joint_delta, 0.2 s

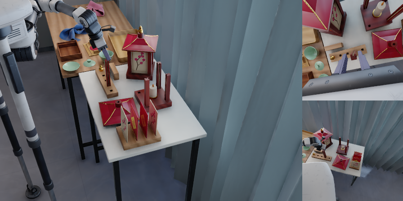R joints -55 99 79 139 92 80 -61, 601 -120 212, 30 -15 -94, -44 -90 0, 33. Torso joints 627. Camera -260 -1274 1090, 55 54 -63, 71 -71 1

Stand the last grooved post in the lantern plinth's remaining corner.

R500495510502510496504500
